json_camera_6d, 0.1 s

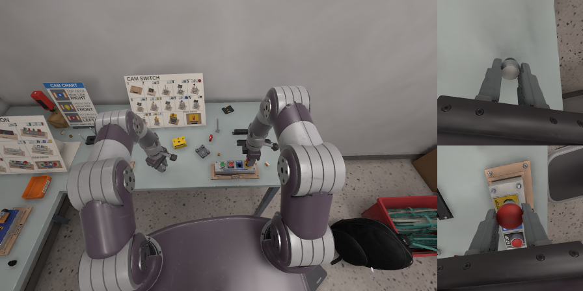R 149 68 899, 0 56 83, 3 83 -56, 36. L -277 106 935, 0 57 82, -45 73 -51, 27. Base. Camera 891, 0 -57 -82
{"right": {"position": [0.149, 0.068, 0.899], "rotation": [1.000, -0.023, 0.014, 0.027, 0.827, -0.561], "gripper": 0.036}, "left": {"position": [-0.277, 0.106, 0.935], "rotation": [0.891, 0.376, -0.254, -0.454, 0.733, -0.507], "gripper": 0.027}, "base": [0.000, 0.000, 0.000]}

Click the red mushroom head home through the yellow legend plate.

{"right": {"position": [0.147, 0.069, 0.901], "rotation": [1.000, -0.024, 0.014, 0.028, 0.828, -0.560], "gripper": 0.026}, "left": {"position": [-0.277, 0.106, 0.935], "rotation": [0.891, 0.376, -0.254, -0.454, 0.733, -0.506], "gripper": 0.000}, "base": [0.000, 0.000, 0.000]}
